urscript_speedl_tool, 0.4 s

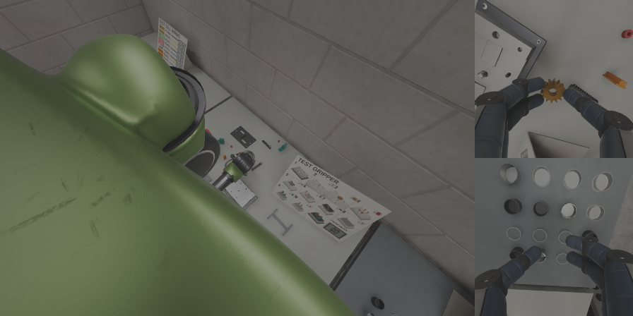R 619 747 -433, 0 100 0, -63 0 -78, 30, tips 0 -24 146, 12 23 146, -12 23 146. L 47 831 335, 0 100 0, 36 0 93, 23, tips 0 20 145, 12 -20 147, -12 -19 146. Base. Camera 930, 0 90 43, 100 0 0

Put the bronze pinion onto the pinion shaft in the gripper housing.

speedl(in_tool([0.000, 0.002, 0.000, 0.00, 0.00, 0.00]), a=5) # right
rq_move(193) # right
set_thumb([0.000, 0.000, 0.000]) # right
set_index([0.000, 0.000, 0.000]) # right
set_middle([0.000, 0.000, 0.000]) # right
speedl(in_tool([-0.017, -0.211, 0.024, 0.00, 0.01, 0.51]), a=5) # left
rq_move(239) # left
set_thumb([0.000, 0.000, 0.000]) # left
set_index([0.000, 0.000, 0.000]) # left
set_middle([0.000, 0.000, 0.000]) # left
set_base([0.000, 0.000, 0.000])
